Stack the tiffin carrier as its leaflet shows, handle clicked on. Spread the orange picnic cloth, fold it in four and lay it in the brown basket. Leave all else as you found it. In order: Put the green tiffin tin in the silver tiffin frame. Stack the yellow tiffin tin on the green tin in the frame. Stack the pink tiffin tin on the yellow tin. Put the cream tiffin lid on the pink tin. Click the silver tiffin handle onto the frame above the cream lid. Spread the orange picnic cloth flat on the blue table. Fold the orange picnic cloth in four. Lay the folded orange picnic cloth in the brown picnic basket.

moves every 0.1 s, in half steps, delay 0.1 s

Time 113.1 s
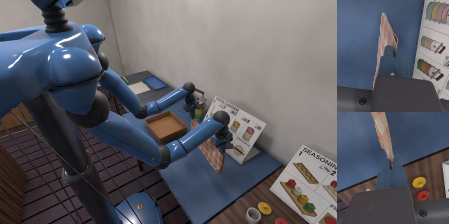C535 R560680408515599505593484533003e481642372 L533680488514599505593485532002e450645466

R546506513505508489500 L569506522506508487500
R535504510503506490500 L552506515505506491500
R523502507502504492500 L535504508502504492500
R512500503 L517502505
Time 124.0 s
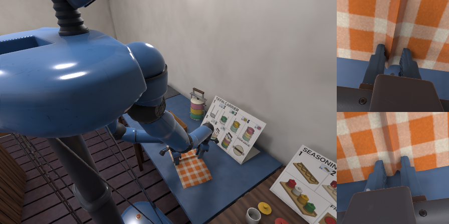C535 R535732448479597494474500596021e505643392 L498733438504600501526500403023e418654431

R501506498500502500490 L498506499499500502490
R501506498500502500492 L498504499499500502492
R501506498500500500494 L498504501500500500493
hold
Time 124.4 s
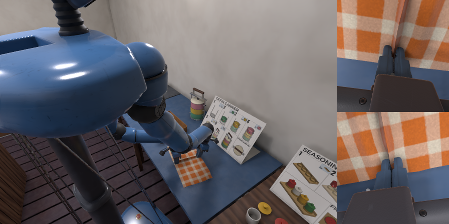C535 R535732448479598495474500597003e505643392 L498733438504600501526500403005e418654431

hold
R499482498 L498480499
R499454498 L498454499
R500426500 L501424498
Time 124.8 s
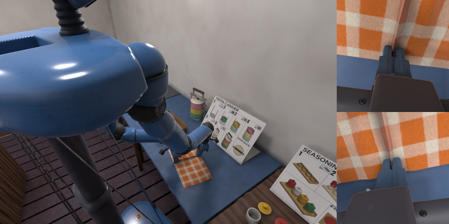C535 R535729448479598494474500597003e504644391 L497730438504600501526500403005e417654431

R499408498 L499406498
R497398497 L500398500
R498396499 L501398502501498502500
R498398506499500502500 L500398506
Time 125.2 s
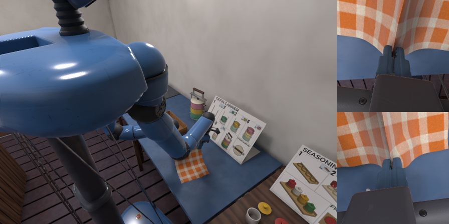C535 R534706447479598495474499597003e500647385 L497706438504600501526500403005e416654431

R499400512504500501500 L501398513502500501500
R500400523516498494500 L500400521505500495500
R497400532529498487500 L498402529510500488500
R492404543530500488500 L495406538512500480500
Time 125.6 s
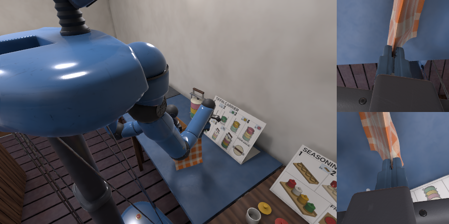C535 R534687451483598504473492596003e500647386 L498687441507600504526502403005e418654432

R487414554526500495500 L492414552515498477500
R481438574515498506500 L485440573519496485500
R477466589502496515500 L482466593522496496500
R475482595495498519500 L481482603522496504500
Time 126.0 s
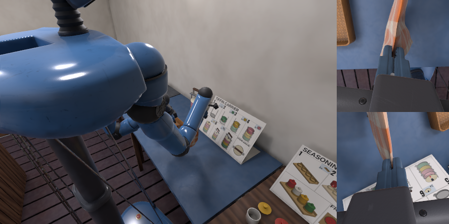C535 R531671465483597519473477593003e501645390 L495671454520597516528510405005e416654433

R477488595495500519500 L479490604520496510500
R477490595502500513500 L475492601519496514500
R475492595510500507500 L473492596516496515500
R476494585513500504500 L473494586515498515500
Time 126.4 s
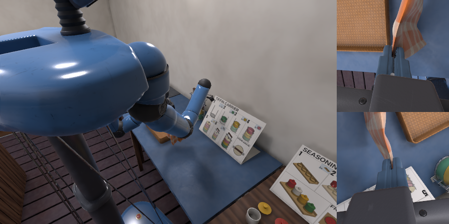C535 R526669490471594518475474593003e506631409 L490668480511594531529527408005e419654437

R481496574513500504500 L477498574510498515500
R486498556512500503500 L486498556507498512500
R493500540508500500500 L491500539506500510500
R496500520 L496500520
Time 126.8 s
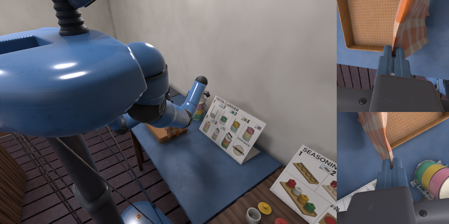C535 R522668503469592525475467591003e507625416 L486668493502593537527535410005e422652440

L498498506
R501498498502502501500
hold
hold
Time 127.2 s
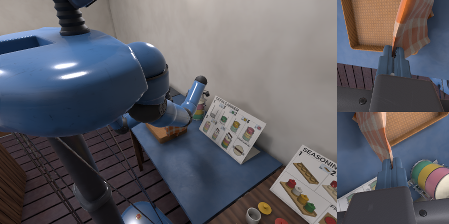C535 R522668503470592526476466591003e507625416 L486668494501593537527535410005e423652441

hold
hold
hold
R498500499
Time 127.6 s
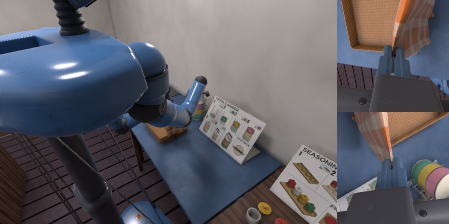C535 R523668503470591526476466591003e507625416 L486668494501593537527535410005e423652441

hold
hold
hold
hold
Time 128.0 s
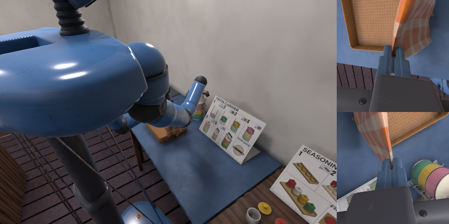C535 R522668503470591527476466591003e507625416 L486668494501593537527535410005e423652441

hold
hold
hold
hold
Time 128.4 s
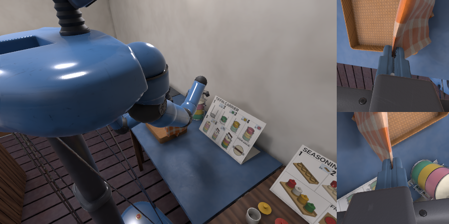C535 R522668503470591526476466591003e507625416 L486668494501593537527535410005e423652441

hold
hold
hold
hold
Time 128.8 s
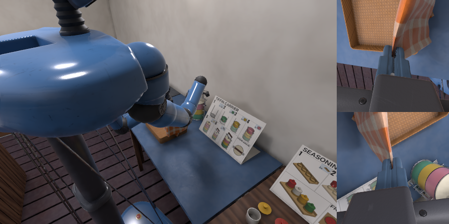C535 R522668503470591526476466591003e507625416 L486668494501593537527535410005e423652441

hold
hold
R512496480 L511498482502500499500
R524494459 L524496465503500497500
R538492438 L540494449502500492500
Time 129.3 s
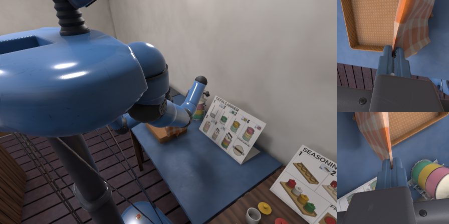C535 R524668501470592526476466591003e507627413 L488668491502592538527536411005e423652440

R547490422 L549490437503500490500
R551490415 L551490431503500490500
R551492415 L551492429500500492500
R551492417 L553492432498500491500
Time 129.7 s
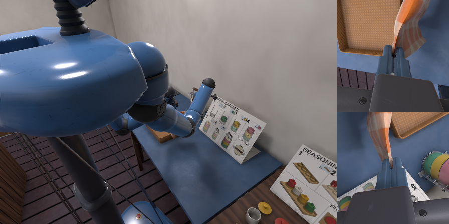C535 R533666486470591527476465591003e510633405 L497666479507592540530536411005e425652437

R548492418 L550492435499500489500
R546492428505498495500 L544494442498500491500
R540492441511498491500 L538494448
R529494456509500490500 L528494460499500496500
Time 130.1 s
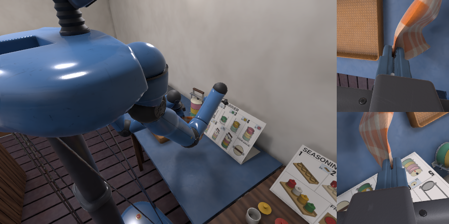C535 R543664468471591529475464590003e512639394 L507665465513591539532533411005e430651434

R519496470506500493500 L518496474
R510498486503500497500 L508498488
L502500499498502499500
R499500502 L499500502
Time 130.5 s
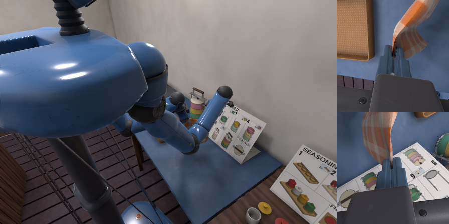C535 R548663461476591534473460588003e511642389 L512664458515591539533533411005e433650432

hold
hold
hold
R501498498
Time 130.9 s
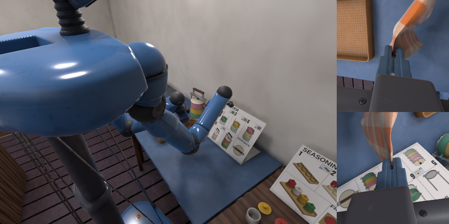C535 R548663461476591533473461588003e511642389 L512664458515591538532532411005e433650432

R501498498
hold
hold
hold
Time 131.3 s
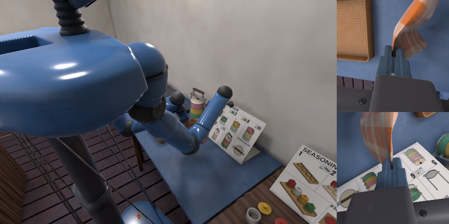C535 R548663461476591534473461588003e511642389 L512664458515591538532532411005e433650432

hold
L500498500500500500540
L500498500500500500540
L500500500500498500540
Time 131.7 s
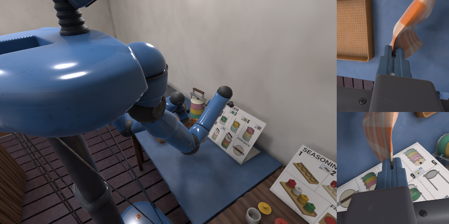C535 R548663461476591533473461588003e511642389 L512664458515591538532532411005e433650432

L500500500500498500540
L498500499500500500540
L498500499500502500540
L500500500500500500540
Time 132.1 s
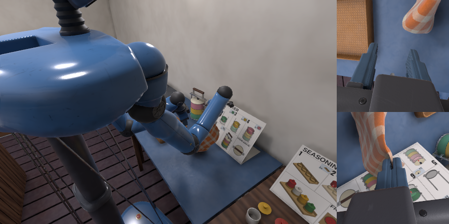C535 R548663461476591533473461588003e511642389 L512664458515591538532532411045e433650432

L500498500500500500540
L500498500500500500536
hold
hold
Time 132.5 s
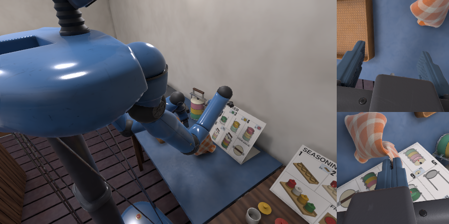C535 R548663461476591533473461588003e511642389 L512664458515591538532532411086e433650432

hold
R501498498499500496500
R504488495499504475500 L494492500491506493500
R509478492498508448500 L487482502479512486500
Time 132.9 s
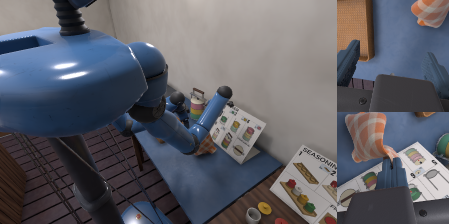C535 R549663460480592533472462588003e509643388 L512664458516592537532531410093e432650433

R511470491498508435500 L481476507476516483500
R513464491499508431500 L479474509480520484500
R519460491499508431500 L476476510485526487500
R527452491500506434500 L473480513493530490500
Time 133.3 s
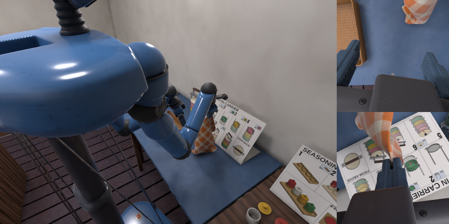C535 R551657459522592532464477590003e500647386 L508659460529594520524514404093e428651435

R543438494502500451500 L469492520503534497500
R554426499500494471500 L466502526512536503500
R561424505499492483500 L465508529517534507500
R561430511498490487500 L466512532516534511500
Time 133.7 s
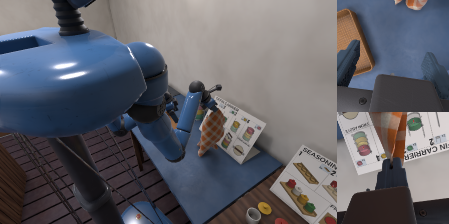C535 R561641457555577532457493590003e499646388 L500657465536592513495515401093e420653437

R543452508496492491500 L467520534516542515500
R519480499497494495500 L469526535520550518500
R487520486498496499500 L473528530518552518500
R460554474497498503500 L479528523513550518500
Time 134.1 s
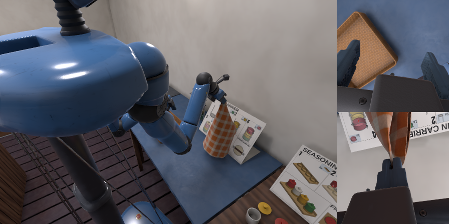C535 R569633458557575533452498588003e502645389 L494662473530594514460526412093e417654437

R447568466496500507500 L485528516510542517500
R444574463495502509500 L491524510506534514500
R443574465492500512500 L495522505505528512500
R441572465489500518500 L498518501504522509500
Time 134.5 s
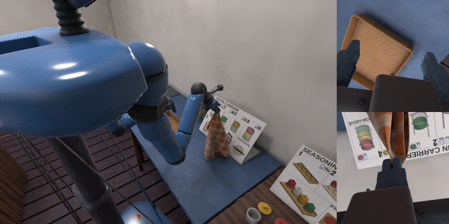C535 R557649451553579531452498588003e492651377 L491668476523597512432525431093e417654438

R441572465487500523500 L500516500500516506500
R440572464484500527500 L502516501500514506500
R440572464481500530500 L501514502500512506500
R440570462481500532500 L502512501500510506500
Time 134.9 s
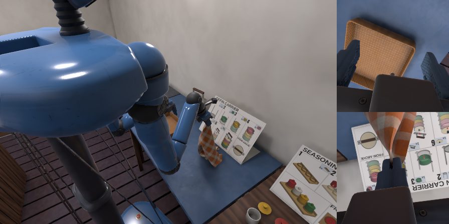C535 R544665443537590522452499588003e487653371 L491672476519598510422521441093e418654439

R440568462481500530500 L502512501499510504500
R438568462482500528500 L502510501499508504500
R438568464487500525500 L500508500499506504500
R438568464490500520500 L498508499499504504500
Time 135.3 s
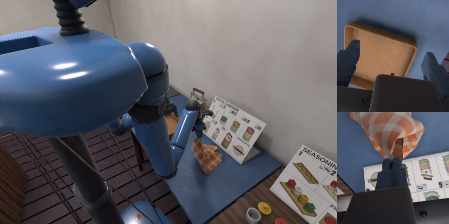C535 R530681435516598509453500588003e484655365 L491675477516598508418518446093e419653439

R438568462492500514500 L498508499499504504500
R438568462493500509500 L500508500499504502500
R438566462496500507500 L500508500499502502500
R438566462496500507500 L498506499499502502500
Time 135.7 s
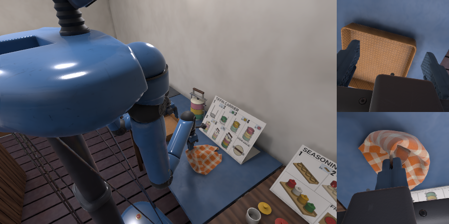C535 R516696427506600503453500588003e478655353 L491677477514599507416516448093e419653439

R438568462496500507500 L499506498499504502500
R438568464498500508500 L501506498499502504500
R438566462498500506500 L500506500
R440566462 L500508500499502502500
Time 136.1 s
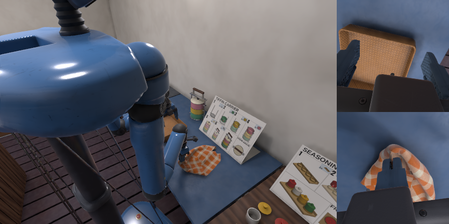C535 R504710420502600501453500588003e474655345 L491678476512599506415514449093e419653439

R443562465499500502500 L498508499499502504500
R449554469 L498508499
R461540476 L498508499498500501500
R473528484 L498506499498500501500
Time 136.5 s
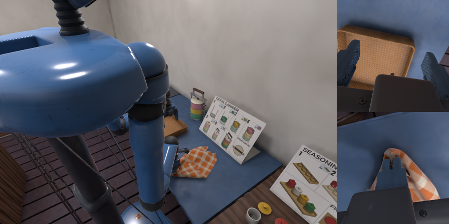C535 R490725412501600500453500588003e474653334 L491680476510599505414511450093e420653440

R484514491 L500502500499500502500
R495504496
hold
hold
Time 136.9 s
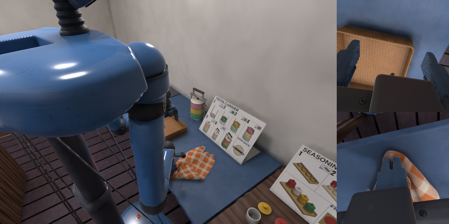C535 R487728410500600500453500588003e475653333 L491681476509599505414510450093e420653440

hold
hold
hold
L499500502
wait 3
R500500500500500500527
hold
hold
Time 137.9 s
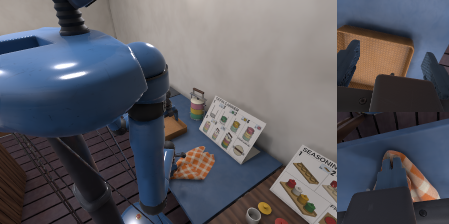C535 R487728410500600500453500588003e474653333 L491681477509599505414510450093e420653440

hold
hold
hold
hold
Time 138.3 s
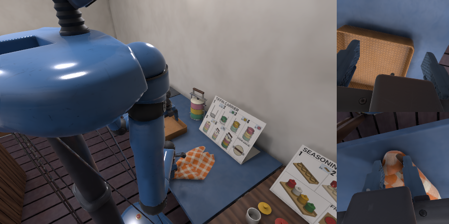C535 R487728410500600500453500588030e474653333 L491681477509599505414510450093e420653440

hold
R500488500 L509500513500492500500
R500464500 L529502544498480501500
R499444502 L547504569495468505500
R502432507 L559506585495460505500
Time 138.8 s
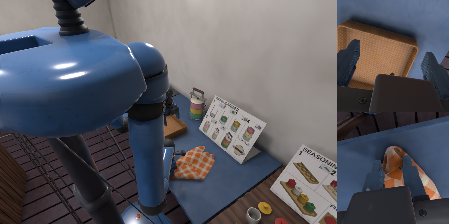C535 R487722410500600500453500588030e474653332 L495681483507600504420509441093e424652442

R504438516500516500500 L563506593496458505500
R506456524500548500500 L563504593496460505500
R508472531498570501500 L557502583497462503500
R510478538498576501500 L547502569498468501500
